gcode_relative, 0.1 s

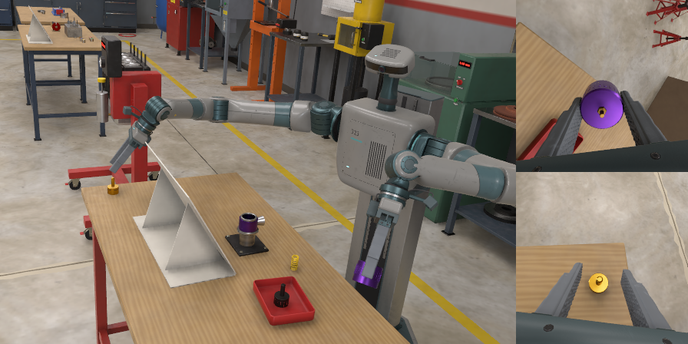R 731 -642 108, 50 -30 -81, -53 -85 0, 60. L 714 404 203, 53 14 -84, 73 43 53, 57. Base. Camera 1651 908 850, -68 -63 -38, -70 71 8

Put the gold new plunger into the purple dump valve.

T1 G91 G1 X-0.1 Y-0.5 Z-0.6
T2 G91 G1 X0.0 Y0.0 Z0.0 A0.0 B0.0 C0.0 S47.2
